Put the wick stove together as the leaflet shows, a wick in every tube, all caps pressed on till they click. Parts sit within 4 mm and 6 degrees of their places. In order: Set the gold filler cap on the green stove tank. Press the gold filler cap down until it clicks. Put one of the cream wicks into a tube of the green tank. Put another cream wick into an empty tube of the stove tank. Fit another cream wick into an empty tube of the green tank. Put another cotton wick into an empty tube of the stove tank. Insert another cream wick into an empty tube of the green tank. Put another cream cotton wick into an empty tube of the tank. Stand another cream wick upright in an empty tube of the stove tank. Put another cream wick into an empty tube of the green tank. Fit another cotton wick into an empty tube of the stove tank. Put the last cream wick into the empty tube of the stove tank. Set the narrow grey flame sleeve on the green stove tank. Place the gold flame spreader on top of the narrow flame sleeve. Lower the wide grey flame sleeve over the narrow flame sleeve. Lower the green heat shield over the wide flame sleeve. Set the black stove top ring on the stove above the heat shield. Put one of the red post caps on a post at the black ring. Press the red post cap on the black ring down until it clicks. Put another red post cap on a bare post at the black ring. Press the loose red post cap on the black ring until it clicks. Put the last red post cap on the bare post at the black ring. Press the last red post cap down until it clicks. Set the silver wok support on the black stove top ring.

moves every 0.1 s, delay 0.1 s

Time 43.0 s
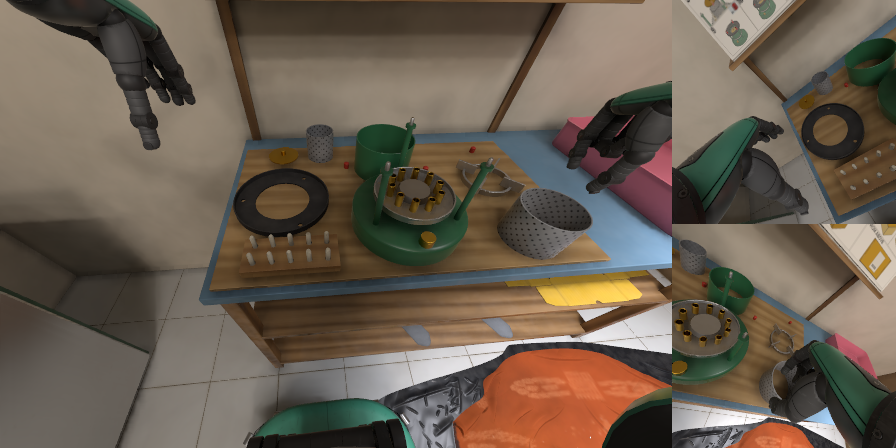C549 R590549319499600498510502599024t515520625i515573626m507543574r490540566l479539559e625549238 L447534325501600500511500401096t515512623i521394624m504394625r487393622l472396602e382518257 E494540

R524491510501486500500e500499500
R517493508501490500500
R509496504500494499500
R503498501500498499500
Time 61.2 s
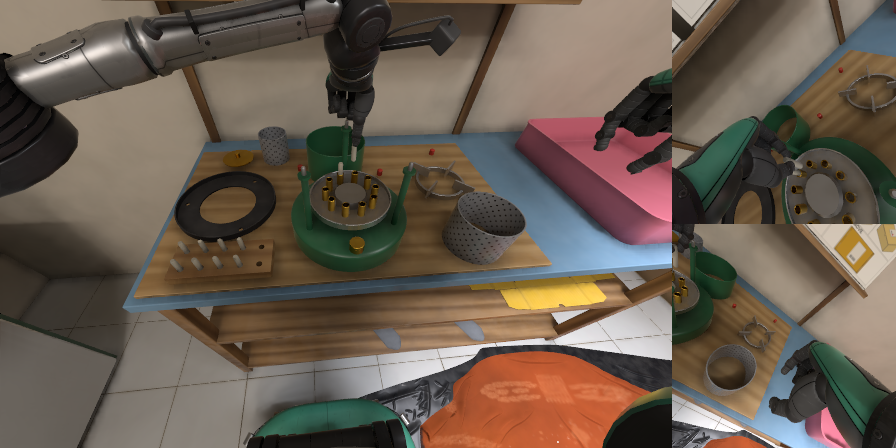C549 R599546323500600498491502600024t515520625i515573626m507543574r490540566l479539559e626549238 L510561357500600499497499400000t516463624i517443625m506455563r490457556l478458551e434521292 E494540

L502515503
L501507501
hold
hold
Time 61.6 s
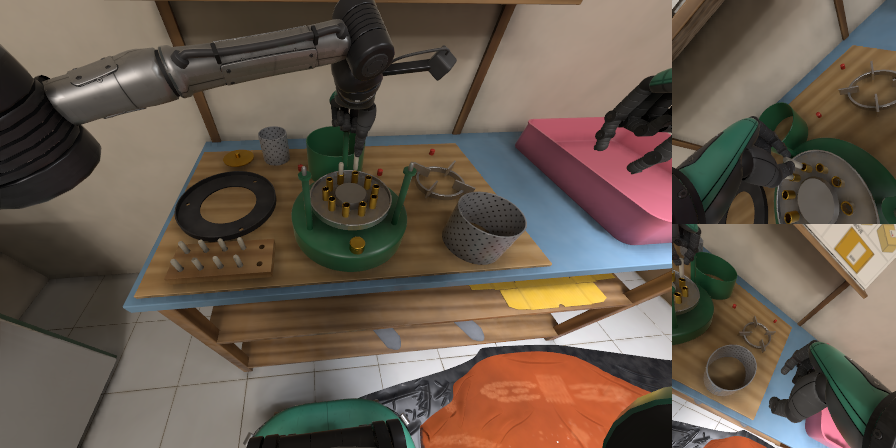C549 R599546323500600498491502600024t515520625i515573626m507543574r490540566l479539559e626549239 L510565358500600500498500400000t516463624i517443625m506455563r490457556l478458551e435523293 E494540

hold
hold
L501503500501500500500
L501505499502500500500
L501507499
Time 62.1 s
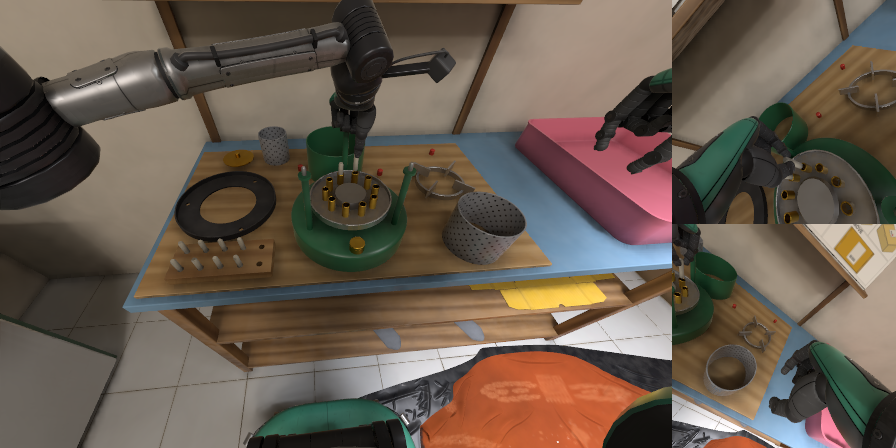C549 R599546323500600498491502600024t515520625i515573626m507543574r490540566l479539559e626549238 L510566358500600501498501400000t516463624i517443625m506455563r490457556l478458551e434524293 E494540

L501507500
L501509501
L501511501
L501513501
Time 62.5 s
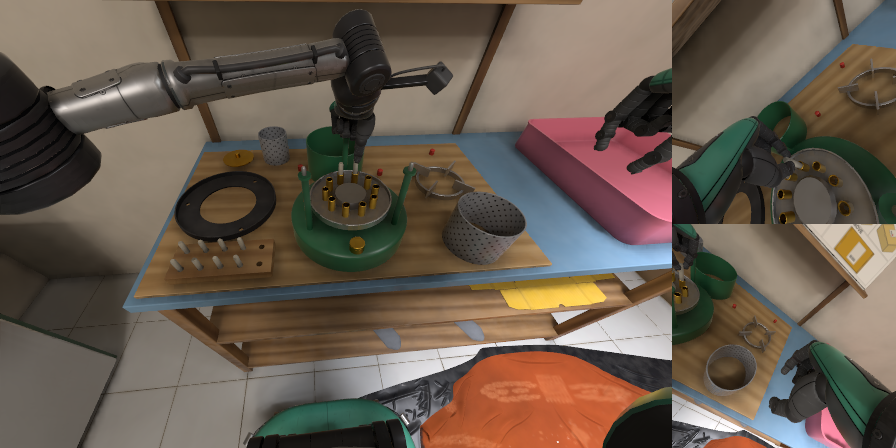C549 R599546323500600498491502600024t515520625i515573626m507543574r490540566l479539559e626549238 L510569358500600502498502400000t516463624i517443625m506455563r490457556l478458551e433525293 E494540

L501512501e499502500
L501510501
L501506501
L501504501
